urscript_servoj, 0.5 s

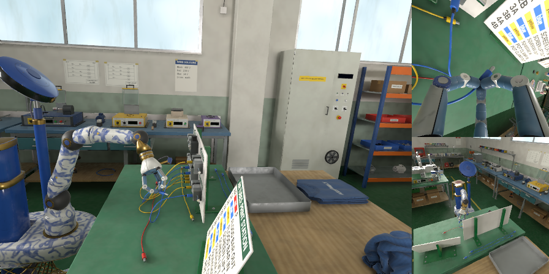R joints 19 14 3 76 -26 61 91, 575 -245 160, 36 -48 -80, -26 -87 41, 3, tips 0 -9 132, 8 5 130, -7 6 133. Torso joints 297. Base. Camera 627 -1219 647, 13 96 -24, 99 -12 4
servoj([0.3292, 0.2483, 0.0602, 1.3283, -0.4512, 1.0660, 1.5901])
rq_move(250)
set_thumb([0.000, -0.009, 0.132])
set_index([0.008, 0.005, 0.130])
set_middle([-0.007, 0.006, 0.133])
set_torso([0.297])
set_base([0.000, 0.000, 0.0000])

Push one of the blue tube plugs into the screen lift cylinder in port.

servoj([0.3296, 0.2047, 0.1564, 1.2870, -0.4605, 0.8750, 1.0596])
rq_move(255)
set_thumb([0.000, -0.007, 0.131])
set_index([0.009, 0.005, 0.130])
set_middle([-0.003, 0.002, 0.129])
